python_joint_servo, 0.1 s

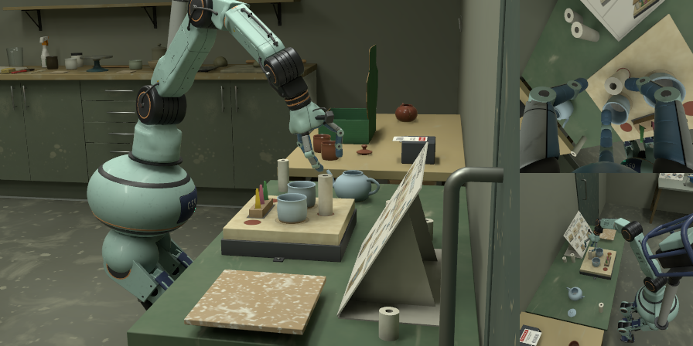R joints 40 28 83 33 57 104, 502 -301 971, 34 19 -92, -87 -30 -38, 61, tips 0 -39 146, 34 19 146, -33 19 146. Torso joints 214. Base. Camera 769 -2018 1362, -24 94 -24, 97 24 -3
arm.servo_j([0.691, 0.493, 1.447, 0.584, 0.988, 1.811])
arm.gripper.move(0.061)
arm.move_thumb(0.000, -0.039, 0.146)
arm.move_index(0.034, 0.019, 0.146)
arm.move_middle(-0.033, 0.019, 0.146)
torso.move(0.214)
base.move(0.000, 0.000, 0.000)

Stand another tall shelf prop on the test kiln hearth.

arm.servo_j([0.577, 0.490, 1.394, 0.351, 0.948, 1.878])
arm.gripper.move(0.062)
